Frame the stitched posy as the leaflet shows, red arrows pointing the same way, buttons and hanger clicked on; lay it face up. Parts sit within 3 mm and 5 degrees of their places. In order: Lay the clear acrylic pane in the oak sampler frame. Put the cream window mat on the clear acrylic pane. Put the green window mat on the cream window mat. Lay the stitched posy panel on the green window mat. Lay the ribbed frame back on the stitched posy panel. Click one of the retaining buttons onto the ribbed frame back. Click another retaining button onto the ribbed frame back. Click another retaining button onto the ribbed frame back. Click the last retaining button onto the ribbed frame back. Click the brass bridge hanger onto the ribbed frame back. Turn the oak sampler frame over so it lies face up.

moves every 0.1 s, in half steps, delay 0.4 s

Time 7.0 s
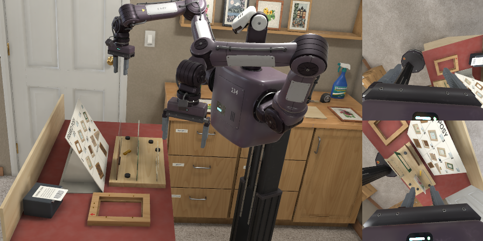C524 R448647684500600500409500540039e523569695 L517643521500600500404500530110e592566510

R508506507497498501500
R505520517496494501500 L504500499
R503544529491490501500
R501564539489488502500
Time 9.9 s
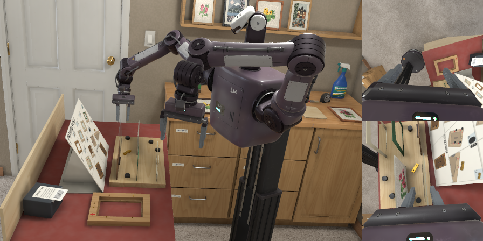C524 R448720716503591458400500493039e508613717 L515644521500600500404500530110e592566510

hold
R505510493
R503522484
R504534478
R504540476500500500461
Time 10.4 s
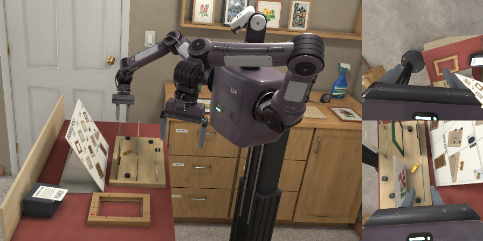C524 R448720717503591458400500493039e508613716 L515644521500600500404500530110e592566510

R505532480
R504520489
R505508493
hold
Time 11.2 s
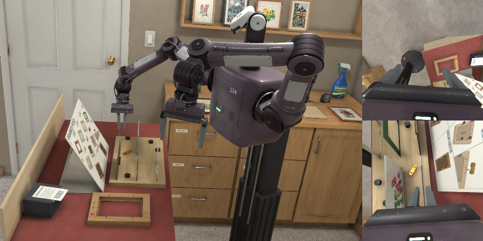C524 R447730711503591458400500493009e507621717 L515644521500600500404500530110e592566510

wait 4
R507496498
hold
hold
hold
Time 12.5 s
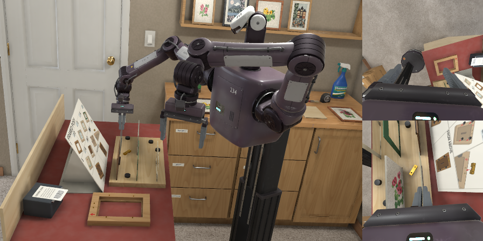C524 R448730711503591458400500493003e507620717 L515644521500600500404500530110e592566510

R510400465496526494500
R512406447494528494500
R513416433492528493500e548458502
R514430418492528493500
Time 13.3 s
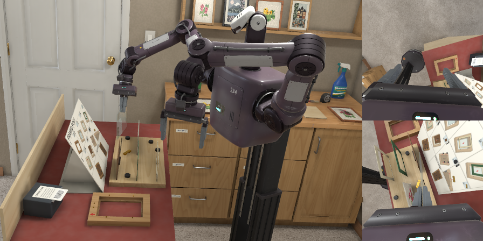C524 R449699700496589454402505517003e522599718 L515644521500600500404500530110e592566510

R517484391492530493500
R518492390494530494500
R517496391494528494500
R517502391492528493500
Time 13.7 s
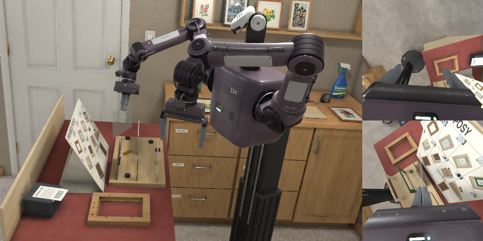C524 R452690678490587451408511539003e532598720 L515643521500600500404500530110e592566510

R517508391492530493500
R517512391494530494500
R517516391494530494500
R518522394494528494500
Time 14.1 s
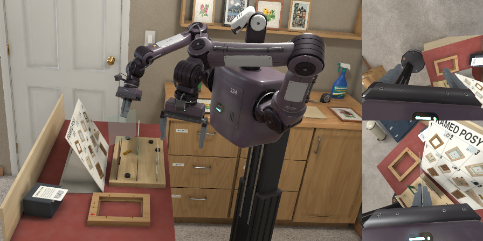C524 R456688654484585450420518557003e532603722 L515643521500600500404500530110e592566510

R518526396494528494500
R517530398494530494500
R516534400494530494500
R518540402494530494500
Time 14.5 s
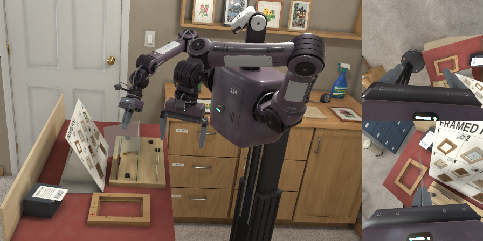C524 R459691630477584451436525573003e520613722 L515643521500600500404500530110e592566510

R517546404494530494500
R517556409494528494500e444590412
R515562414494528494500e459578411
R513568428494528494500
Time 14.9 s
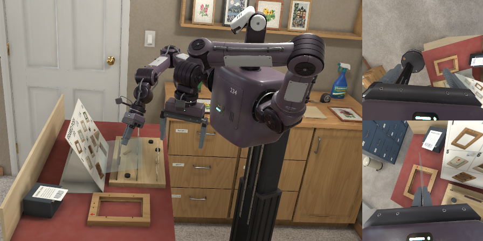C524 R462698608470583453455532584003e501633713 L515644521500600500404500530110e592566510

R510572446495526496500
R507560468497520497500
R505540487497512497500
R503518497
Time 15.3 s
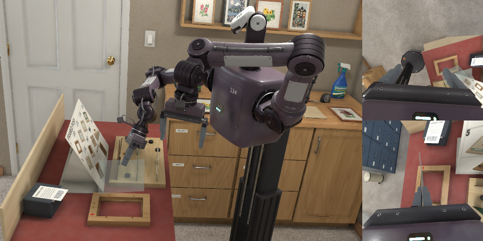C524 R465710588465583456477537590003e488654694 L515643521500600500404500530110e592566510

hold
R501500503
hold
hold
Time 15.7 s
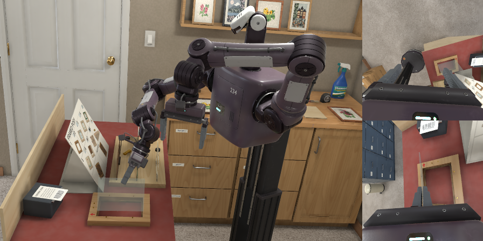C524 R466723579461583460492540591003e488664685 L515644521500600500404500530110e592566510

hold
hold
hold
hold
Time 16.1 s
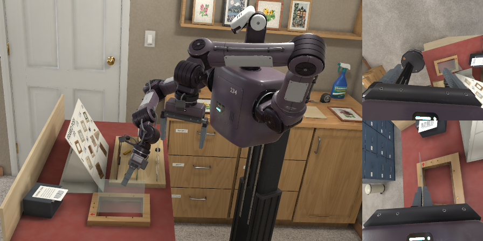C524 R466724579461583460492541591003e488664685 L515644521500600500404500530110e592566510

R499504497499502497500
R495512496500502494500
R497514497
R499512497
R500508500
R497502501
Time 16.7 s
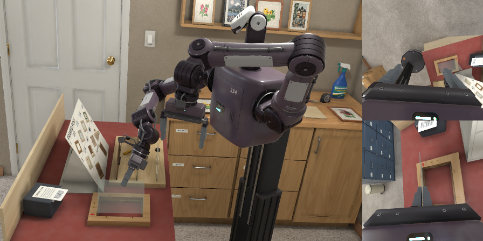C524 R466725579462583460494541591003e488664685 L515644521500600500404500530110e592566510

R502504501499500504500
R506508500500502506500
R506506500500502506500
hold
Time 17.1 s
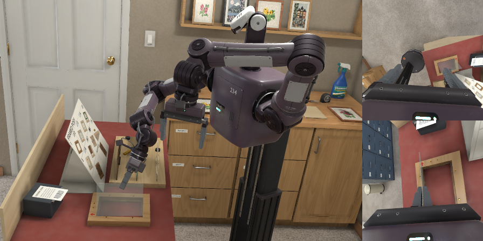C524 R465728578463584460494541591003e489665684 L515644521500600500404500530110e592566510

hold
hold
hold
hold
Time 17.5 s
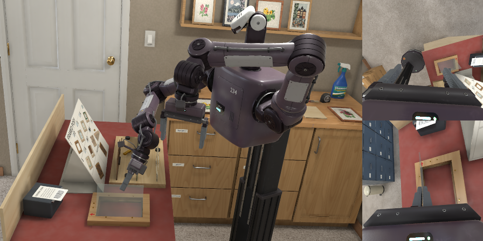C524 R465729578460583460494541591003e489666685 L515644521500600500404500530110e592566510

R499498502
R499500504
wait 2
R500498500
hold
R501502498
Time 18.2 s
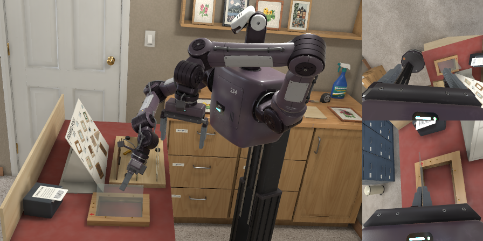C524 R465729579460583460493541591003e489665685 L515644521500600500404500530110e592566510

R503506499
R503508499
R503508499500500500540
hold
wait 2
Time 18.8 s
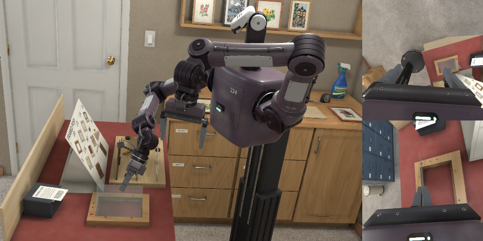C524 R465730578460583460493541591003e489666685 L515644521500600500404500530110e592566510

hold
hold
hold
hold
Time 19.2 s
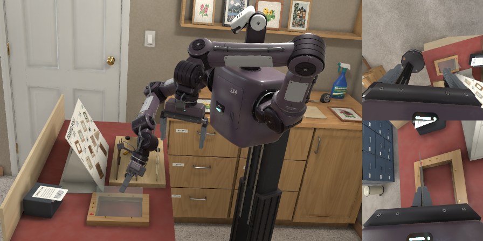C524 R465731578460583460494541591003e490666685 L515644521500600500404500530110e592566510

R502500501
R502502507
R502506513
R502512524
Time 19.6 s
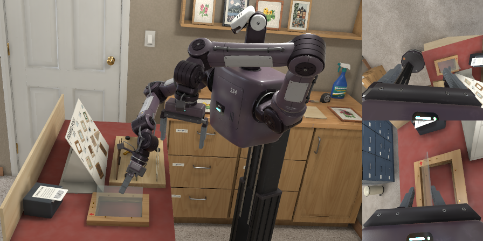C524 R465731578460583460494541591043e490666685 L515644521500600500404500530110e592566510

R499516532
R499520534
R499524532
R501530528e505490517
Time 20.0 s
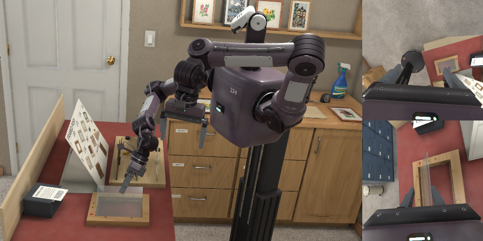C524 R465733580460583460494541591043e490666686 L515644521500600500404500530110e592566510

R499532521
R498530516
R502530513
R503526510
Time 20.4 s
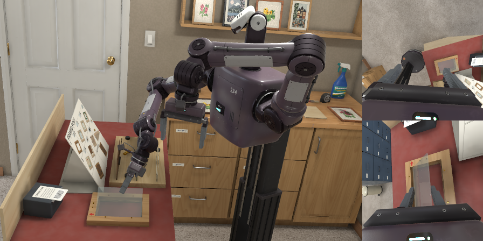C524 R464738587460583460494541591043e492663692 L515643521500600500404500530110e592566510

R504520508
R503512510
R501506515
R500500517
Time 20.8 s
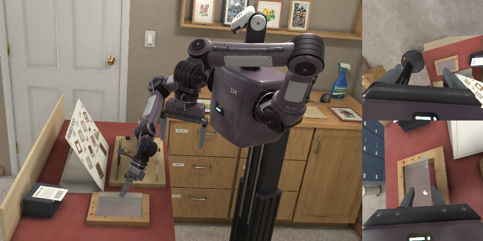C524 R464745591460583460494541591043e494663694 L515644521500600500404500530110e592566510

R501498515
R501498509
R503500503
hold
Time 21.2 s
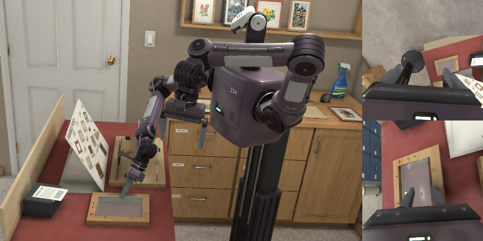C524 R464748593460583460494541591043e495663695 L515644521500600500404500530110e592566510

hold
hold
R501484503501492503496
R505466504501484504500
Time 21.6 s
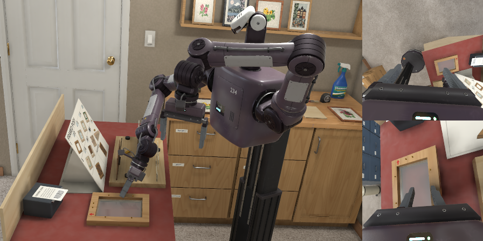C524 R464748595460583460494541591043e495662696 L515643521500600500404500530110e592566510

R509442512502474507500
R514426520505464510500
R518418534505458515500
R526422547505454515500
R532430560505454515500
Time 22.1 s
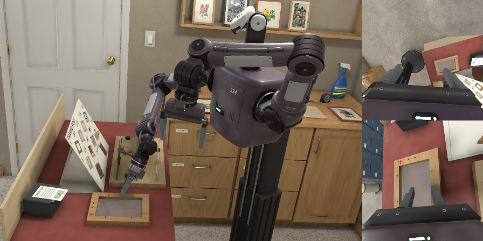C524 R464744595461582458488540591043e495659698 L515644521500600500404500530110e592566510

R536442572505454515500
R540456580504452514500
R542466585504452514500
R543476587505454515500e568408524
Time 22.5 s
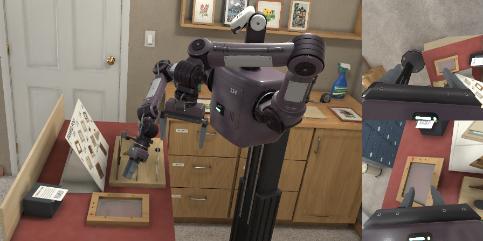C524 R467728602467580450457534583039e499644709 L515644521500600500404500530110e592566510

R543484589505454515500
R545490590505454515500
R547498591505454515500
R547504591505452515500
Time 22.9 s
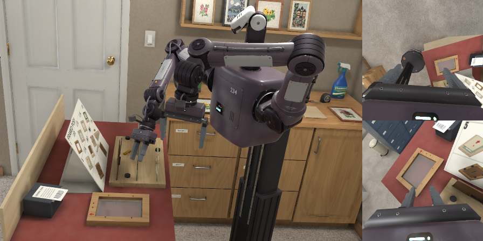C524 R475717620478579443427525563039e512621720 L515643521500600500404500530110e592566510

R545510590505452515500
R543518583506456513500
R540522573504460512500
R532520554503470510500
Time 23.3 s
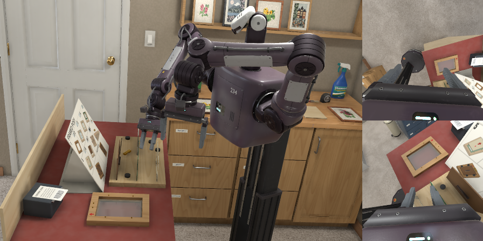C524 R485715640489580441407513535039e525603721 L515643521500600500404500530110e592566510

R521514531502482505500
R512508513501490503500
hold
hold
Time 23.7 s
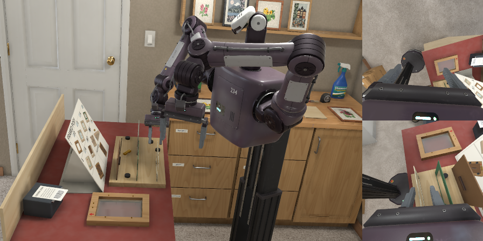C524 R493719658501581442400503502039e527595718 L515643521500600500404500530110e592566510

hold
hold
hold
hold
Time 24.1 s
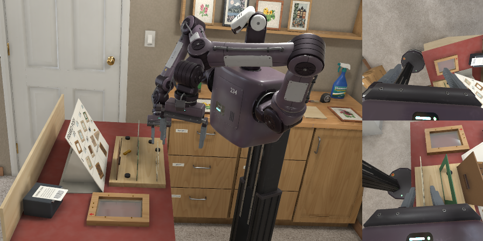C524 R496721663504582442400500493039e526595718 L515644521500600500404500530110e592566510

hold
R503508491
R505520480
R505532474502500501500
R504536472502500501462
R504530476
R503518484
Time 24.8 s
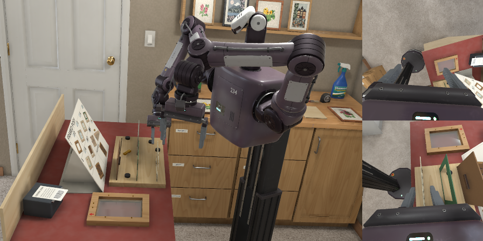C524 R496722662504582442400500493039e526596718 L515643521500600500404500530110e592566510

R503508492
hold
hold
hold
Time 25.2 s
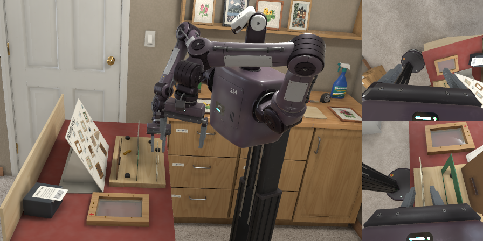C524 R496729656504582443400500493039e521603719 L515644521500600500404500530110e592566510

hold
hold
R503488499
R503476499500502500500
